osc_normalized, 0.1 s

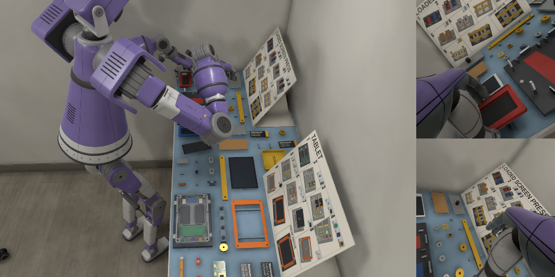R 432 -154 219, 0 0 -100, 100 0 0, 96, tips 15 -12 123, 21 106 124, 4 106 125, -13 107 122. L 502 145 43, 1 0 -100, -73 69 0, 53, tips 15 -12 124, 24 -81 125, 6 -81 125, -10 -41 60. Base. Camera -406 -934 1112, 48 48 -74, 71 -70 0

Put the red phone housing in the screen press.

[0.000, 0.000, 0.000, 0.000, 0.000, 0.000, -1.00, 0.000, 0.000, 0.000, 0.000, 0.000, 0.000, 0.000, 0.000, 0.000, 0.000, 0.000, 0.000, -0.021, -0.042, 0.065, 0.000, -0.002, -0.132, 0.19, 0.000, 0.000, 0.000, 0.000, 0.000, 0.000, 0.000, 0.000, 0.000, 0.000, 0.000, 0.000, 0.000, 0.000, 0.000]
